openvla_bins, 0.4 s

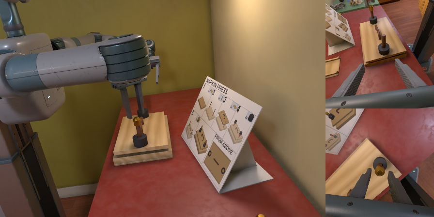R -106 18 991, 13 92 36, -76 33 -56, 46. L -79 -146 1416, 1 88 -48, -99 9 14, 85. Base. Camera 565, -14 -92 -36

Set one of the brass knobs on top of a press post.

132 152 137 128 128 128 92 128 128 128 128 128 128 169 128 128 128
